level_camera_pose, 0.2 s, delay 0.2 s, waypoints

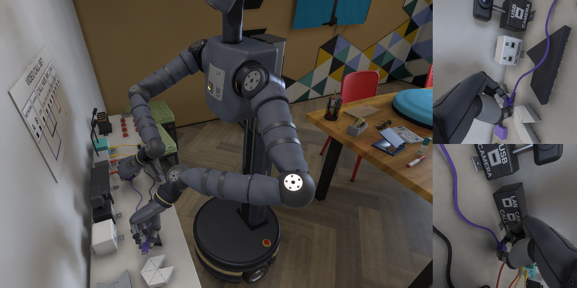R -372 680 752, -29 82 50, -87 0 -50, 3, tips 15 34 124, 15 60 126, 7 44 68, -10 40 60, -21 40 55. L -219 639 418, 0 82 -57, 100 0 0, 5, tips 15 -33 124, 15 -61 125, 7 -45 63, -10 -42 56, -22 -42 51. Base. Camera 710, -1 57 82, 100 2 0
R407670438471582550413500450003t500500500i500500500m500500500r500500500l500500500 L445660355500582443600500500005t500500500i500500500m500500500r500500500l500500500 B500500500

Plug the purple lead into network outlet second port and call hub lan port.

R408665436463582544423500436000t501510497i502490497m500500497r500501497l500501498 L443657360486582444597500476000t501490497i501510497
